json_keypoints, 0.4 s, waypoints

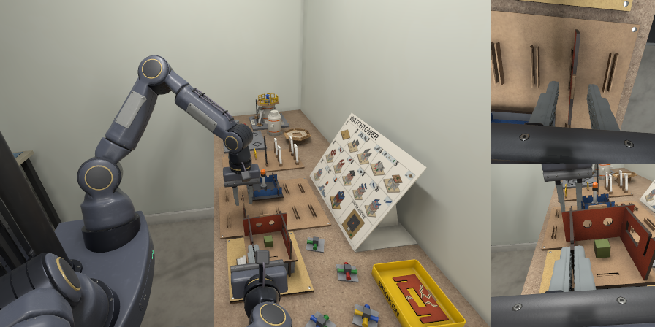R 455 -85 121, 7 98 -20, 100 -7 1, 3. L 469 174 80, 0 0 -100, -100 7 0, 33. Base. Camera 391 -558 627, 11 87 -49, 98 -16 -7
{"right": {"points": [446.1, -202.5, 145.7, 443.3, -84.5, 121.2, 466.0, -86.2, 121.4]}, "left": {"points": [468.6, 173.8, 199.7, 442.3, 175.8, 79.7, 494.9, 172.3, 79.7]}, "base": [0.0, 0.0, 0.000]}

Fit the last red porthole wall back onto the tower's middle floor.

{"right": {"points": [446.3, -202.1, 145.5, 445.0, -84.3, 120.5, 465.2, -85.8, 120.8]}, "left": {"points": [468.7, 172.7, 148.8, 442.7, 175.1, 28.7, 495.3, 171.6, 28.9]}, "base": [0.0, -0.1, 0.000]}
